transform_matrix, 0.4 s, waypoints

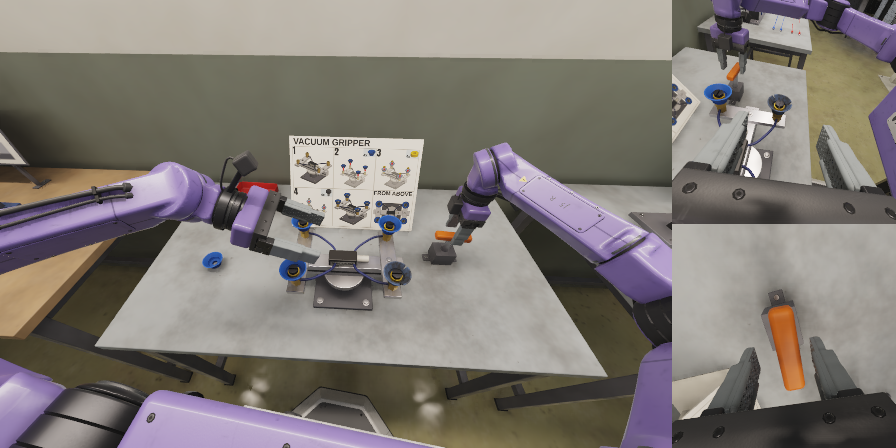R 573 -247 131, 0 -1 -100, -100 -2 0, 55. L 365 89 301, 9 -91 -40, -99 -10 0, 74. Base. Head 9 48. Camera 128 12 600, 67 11 -74, 16 -99 0
right matrix: 0.024 -1.000 0.001 0.573 -1.000 -0.024 -0.006 -0.247 0.006 -0.001 -1.000 0.131; gripper: 0.055
left matrix: 0.044 -0.995 0.095 0.365 -0.401 -0.105 -0.910 0.089 0.915 0.002 -0.404 0.301; gripper: 0.074
base: 0.000 0.000 0.000
head: 0.157 0.832

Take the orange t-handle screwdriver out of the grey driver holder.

right matrix: 0.024 -1.000 0.004 0.574 -1.000 -0.024 -0.006 -0.247 0.006 -0.003 -1.000 0.098
left matrix: 0.044 -0.995 0.095 0.365 -0.401 -0.104 -0.910 0.089 0.915 0.002 -0.404 0.301
